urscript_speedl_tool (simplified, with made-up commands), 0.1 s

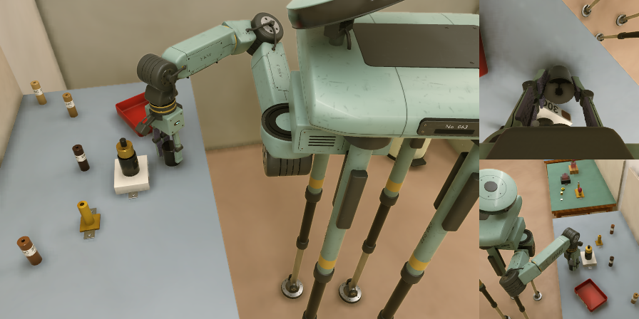R -183 732 771, 0 100 0, 77 0 -64, 43. Base. Camera 767, 0 70 71, 100 0 0

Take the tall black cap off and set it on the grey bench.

speedl(in_tool([0.000, 0.000, 0.000, 0.00, 0.00, 0.00]), a=5)
rq_move(126)
set_base([0.000, 0.000, 0.00])
